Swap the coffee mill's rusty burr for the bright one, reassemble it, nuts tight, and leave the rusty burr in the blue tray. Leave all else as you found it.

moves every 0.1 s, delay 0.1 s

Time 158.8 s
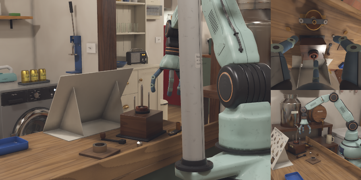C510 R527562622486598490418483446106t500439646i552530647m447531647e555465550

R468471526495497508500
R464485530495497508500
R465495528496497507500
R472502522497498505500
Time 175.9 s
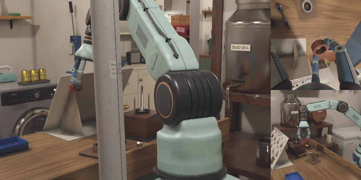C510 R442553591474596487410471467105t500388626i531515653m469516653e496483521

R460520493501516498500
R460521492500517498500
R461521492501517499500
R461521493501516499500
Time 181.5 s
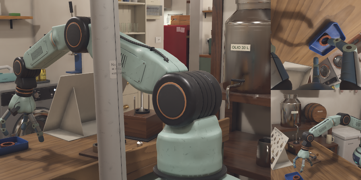C510 R392594577479597514418475552118t500388626i539523647m461523647e463505513

R555487496
R556491496
R557494496499500498500
R557498496
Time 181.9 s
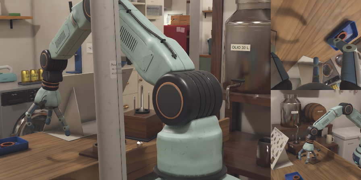C510 R416589575479597513418475552118t500388626i539523647m461523647e477485511

R557500496499499498500
R556500496
R556500496499500499500
R557500496
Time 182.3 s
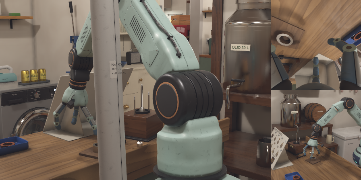C510 R441588574480597513417477551118t500388626i539523647m461523647e489474509

R555500496499500498500
R547501497
R537502498
R523508499499500499500
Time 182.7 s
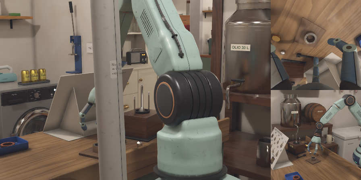C510 R463589572481598512417478552118t500388626i539523647m461523647e500468508

R510512500
R503510500
hold
hold
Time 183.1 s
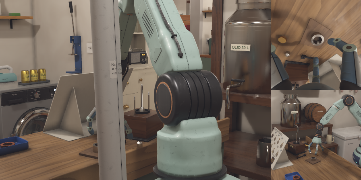C510 R468592572482598511417479552118t500388626i539523647m461523647e502468509

hold
R499508499
R499517497
R499524497
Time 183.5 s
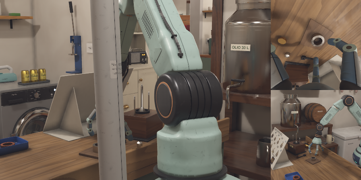C510 R468595571482598511417479552118t500388626i539523647m461523647e502469510

R499526498500501500500
R500523499
R500517500500500500500
R500509500
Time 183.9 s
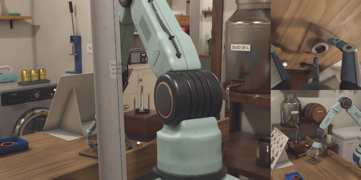C510 R467605571483598511417479552118t500388626i539523647m461523647e499474515

R500502500
hold
hold
Ri492495500m509494500
Ri495497502m505497502
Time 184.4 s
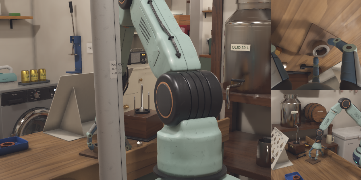C510 R467606571483598511417479552118t500388626i539522647m462522647e499475516

Ri495497502m505497502
Ri494497502m506497502
Ri494497502m506497502
Ri494497502m506497502
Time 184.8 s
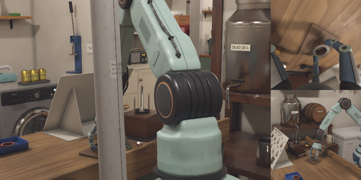C510 R467606571483598511417479552108t500388626i533519649m467519650e499475516

Ri494497502
Rm506498502
Ri493497501m508498501
Ri491497500
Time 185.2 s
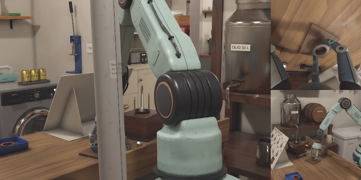C510 R467606571482598511417479552107t500388626i532518652m468518653e499475516

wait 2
R500497500
R500493500
R500491500
R500491500
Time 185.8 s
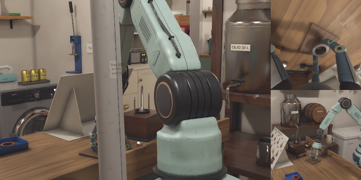C510 R467605571483598511417479552107t500388626i531516653m467517654e499474515

R500494500
hold
R500499500
hold
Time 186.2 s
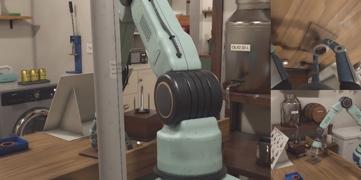C510 R467602571483598511417479552106t500388626i531516653m467517654e500473514

R500498500
R500491500
R500483500
R500475499
R501469499
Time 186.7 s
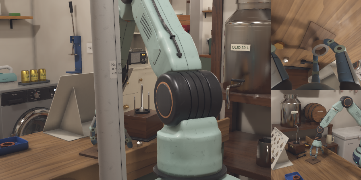C510 R467598571483598511417479552106t500388626i531516653m467517654e500471512

R501465500
R500464500
R500464500
R500464500
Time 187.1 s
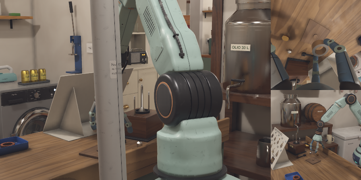C510 R467584571482598511417479552106t500388626i531516653m467517654e504464504

R500464500
R500465500
R500466501
R500468500
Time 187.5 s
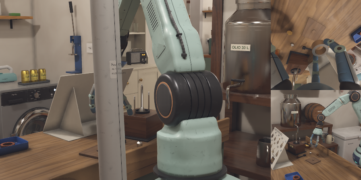C510 R467569571482598511417479552106t500388626i531516653m467517654e507459497

R500475500
R500483500
R500491501
R500497500
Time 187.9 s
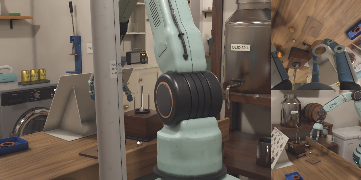C510 R467558571482598511417479552106t500388626i531516653m467517654e509456493

hold
hold
B500499500
B502495500
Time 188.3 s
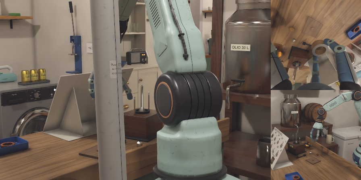C510 R467557571482598511417479552106t500388626i531516653m467517654e509456492

B503490500
B505485500
B506481500
B508477500
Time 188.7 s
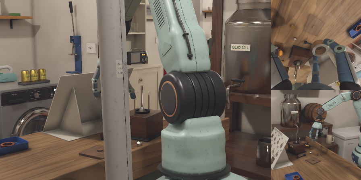C510 R471557574482598511417479552106t500388626i531516653m467517654e512456495

B509473500
B510469500
B511466500
B511465501
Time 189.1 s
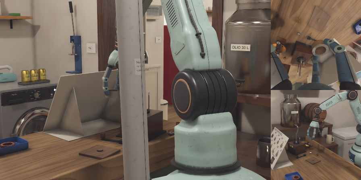C510 R480557584482598511417479552106t500388626i531516653m467517654e520456504

B512464501
B512463500
B512464500
B512464500
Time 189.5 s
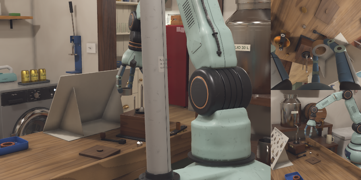C510 R492557595482598511417479552106t500388626i531516653m467517654e532456516

B511466500
B510468500
B509471500
B509474500
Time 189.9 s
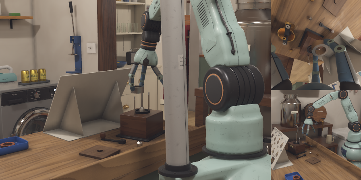C510 R503557606482598511417479552106t500388626i531516653m467517654e543456527

B507478500
B506482501
B504487501
B503492500
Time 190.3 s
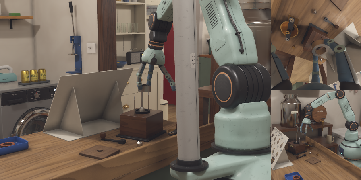C510 R509557613482598511417479552106t500388626i531516653m467517654e550456534

hold
hold
hold
hold
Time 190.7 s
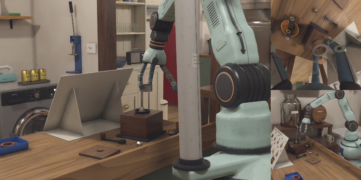C510 R510557614482598511417479552106t500388626i531516653m467517654e552456536

hold
hold
hold
hold
R499498501500503500500
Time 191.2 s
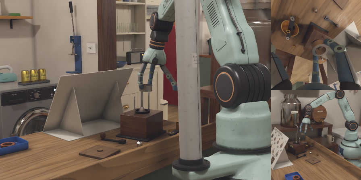C510 R510557614482598511417479552106t500388626i531516653m467517654e552456536

R499495502500507500500
R498493504501511499500
R496492505501515499500
R495490506501518500500
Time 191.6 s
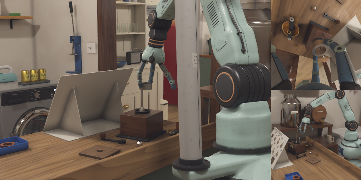C510 R510555615485598514424480562106t500388626i531516653m467517654e551456536

R496489506501519500500
R496489506502519499500
R495489507502519500500
R495490507502520500500
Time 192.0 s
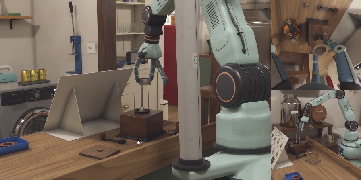C510 R508551618490598519445479581106t500388626i531516653m467517654e550456535

R496491507502520500500
R495492507503519501500
R494493508504519501500
R494496509504519502500
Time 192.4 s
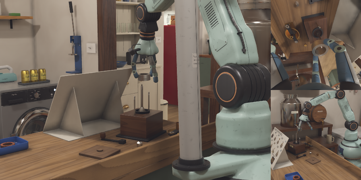C510 R506547622496597524471476593106t500388626i531516653m467517654e548456535

R494497510504519502500
R494498510504519502500
R493499510504518502500
R494501509504515502500
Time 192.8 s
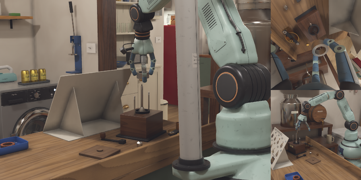C510 R503546626502595530499470596106t500388626i531516653m467517654e545458537

R495503507503512502500
R498508503502507501500
R499510501
R500506500
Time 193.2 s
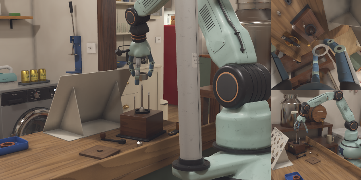C510 R501549629505594532514467593106t500388626i531516653m467517654e543460539

R500502500500500500500
hold
hold
R500507500
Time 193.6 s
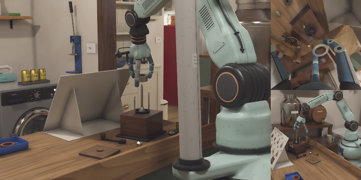C510 R501550629505594532514467593106t500388626i531516653m467517654e542460540

R500516500501500499500
R500524501
R500530500
R500533500
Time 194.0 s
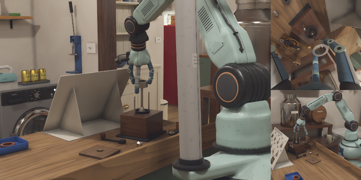C510 R501558629506594533514466593106t500388626i531516653m467517654e541462542

R500533500
R500532500
R500530499
R500524499
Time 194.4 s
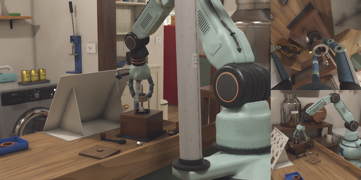C510 R502573629506594533514467593106t500388626i531516653m467517654e538466546

R500515500
R500507500
hold
R501499499
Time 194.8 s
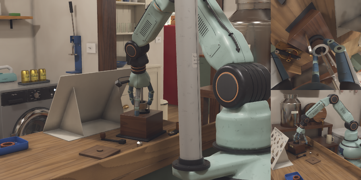C510 R501579629506594533514466593106t500388626i531516653m467517654e536469549

hold
R500500500
R500503501
R501505502501500501500
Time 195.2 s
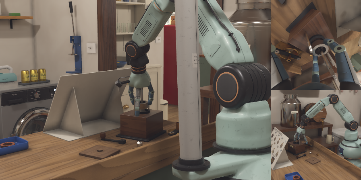C510 R502579629505594533514466593106t500388626i531516653m467517654e537469549

R501506501
R501506500
R500504499
R499501497
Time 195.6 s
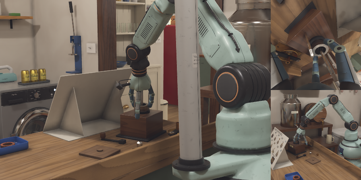C510 R502582629505594534514466593106t500388626i531516653m467517654e536470550

R499500496
R500500496
R500501498
R500502500
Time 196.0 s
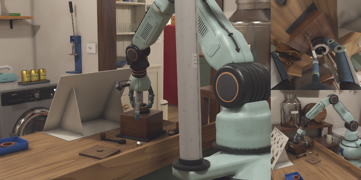C510 R502582628505594534514466593106t500388626i531516653m467518654e536469550

R500502500
R500502500
R500502500
R500502501
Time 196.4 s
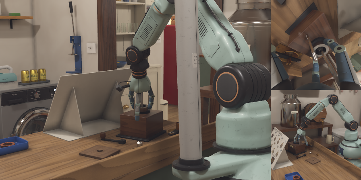C510 R502583628505594534514466593107t500388626i531516653m467518654e536470550

R500502501
R500502501
hold
hold
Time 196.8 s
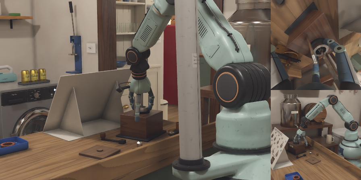C510 R502584629505594534514466593106t500388626i531516653m467518654e536471551

Ri506504499m495503499
Ri505504498m495504498
Ri505505498m495504498
Ri505504498m495504498
Ri505504498m495503498
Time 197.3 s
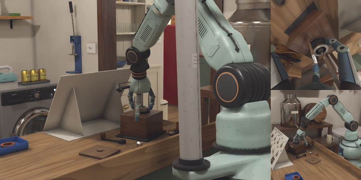C510 R502584629505594534514466593113t500388626i535519652m463521652e536471551

Ri505503498m495503498
Ri503502498m497502498
Ri501501498m499500498
Ri499500498m501499498
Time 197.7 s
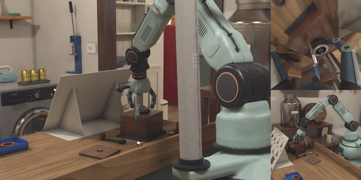C510 R502584629505594534514466593122t500388626i540523649m458524649e536471551

Rm502499498
Ri499499499m502499498
hold
R500499500t500517513i514508499m487508499
R500490500t500542521
R500480500m489506500
R500472500t500529506
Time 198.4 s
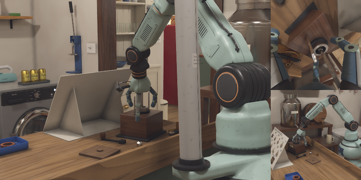C510 R502583629505594534514466593120t500408640i549528647m452528647e536470550

R500467500t500511501i497499500m502498500
R500465500t500513502i482490500m518490500
R501464500t500503500i501500500m499501500
R502463499499498499500t500503499i501500500m499501500
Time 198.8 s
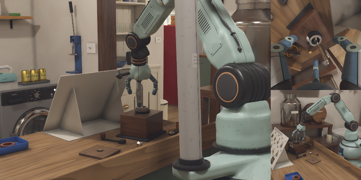C510 R502569629504594534514466593098t500437647i547527647m453527647e539465545

R504463498498494497500t500499499i510505500m491505500
R511468495496481493500i505503500
R518476493493469490500
R523494491492463489500
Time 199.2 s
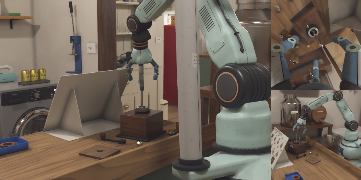C510 R504553628505595532499468595103t500439647i551529647m449529647e543460540

R524512490492460490500
R526526489491456490500
R529533488490451489500
R530537487490448490500
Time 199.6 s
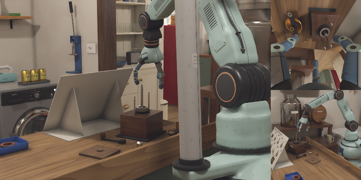C510 R515557623502597523441483579105t500439647i552530647m448530647e548458539

R530537487491448492500
R531537487491447494500
R530536487491447496500
R528533488492451497500
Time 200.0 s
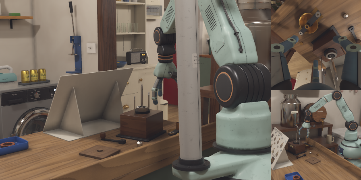C510 R528573617501599510401500513105t500439647i552530647m448530647e551460544

R525531489493457498500
R516526493495473499500
R507520497498488500500
R501511499500496500500
